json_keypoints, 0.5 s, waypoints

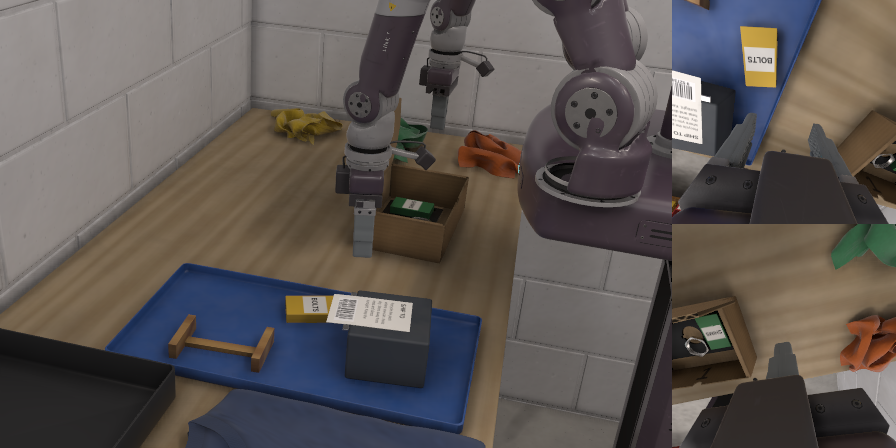R 349 -422 948, 0 0 -100, -2 -100 0, 0. L 369 96 916, -2 -1 -100, 25 -97 0, 71. Base. Camera 115 1182 1476, 24 -87 -44, -95 -29 6
{"right": {"points": [348.9, -421.4, 1068.0, 349.0, -411.9, 948.0, 348.5, -431.8, 948.0]}, "left": {"points": [370.7, 97.0, 1036.3, 379.8, 52.1, 916.4, 357.5, 140.1, 916.1]}, "base": [0.0, 0.0, 0.000]}

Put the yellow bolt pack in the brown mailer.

{"right": {"points": [349.2, -420.9, 1067.9, 349.3, -411.6, 947.9, 348.9, -431.6, 948.0]}, "left": {"points": [433.3, 171.0, 1035.4, 449.7, 129.3, 915.1, 415.5, 213.5, 915.6]}, "base": [0.0, -0.1, 0.000]}
